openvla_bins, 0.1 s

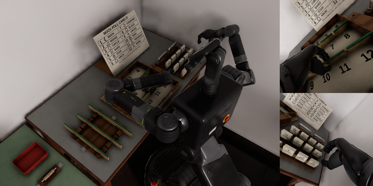R 431 -338 1570, -20 50 84, -77 -61 18, 30, tips 15 24 124, 24 70 125, 6 69 125, -10 40 66, -22 39 60. L 57 -11 1441, -3 65 76, 80 47 -37, 21, tips 15 -28 124, 24 -65 126, 6 -64 126, -10 -40 63, -22 -40 58. Base. Camera 1150, 1 -64 -77

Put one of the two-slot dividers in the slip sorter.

128 128 128 128 128 128 80 128 128 128 128 128 128 128 128 128 128 128 128 128 128 128 126 119 114 128 128 128 58 128 128 128 128 128 128 128 128 128 128 128 129 128 129 129 128 128 128
